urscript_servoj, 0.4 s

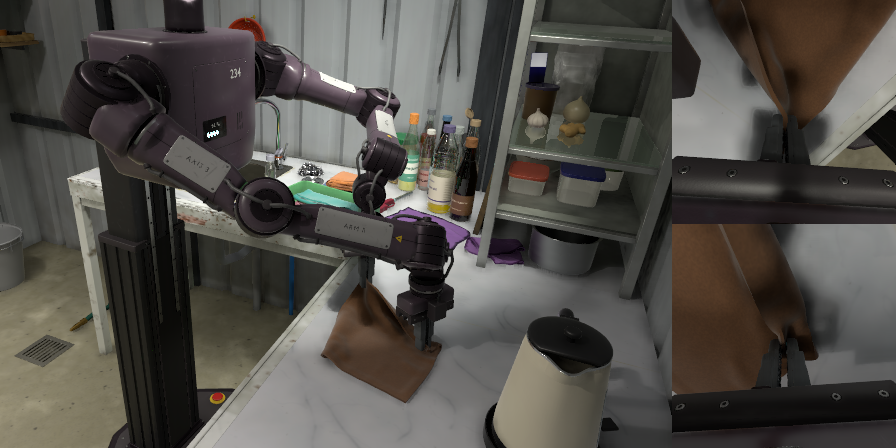R joints 55 -13 -46 29 -61 -59 -49, 564 67 21, 8 0 -100, 53 85 4, 6. L joints 67 42 -87 110 -80 -23 103, 404 134 82, 6 -3 -100, -79 -62 -3, 3. Torso joints 773. Camera 753 -802 676, -38 83 -42, 90 44 5
servoj([0.9535, -0.2354, -0.8081, 0.4983, -1.0731, -1.0358, -0.8545]) # right
rq_move(241) # right
servoj([1.1654, 0.7290, -1.5268, 1.9119, -1.3933, -0.4048, 1.7982]) # left
rq_move(249) # left
set_torso([0.773])

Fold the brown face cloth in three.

servoj([0.9441, -0.2093, -0.7771, 0.5830, -1.1789, -1.0818, -0.7641]) # right
rq_move(244) # right
rq_move(255) # left
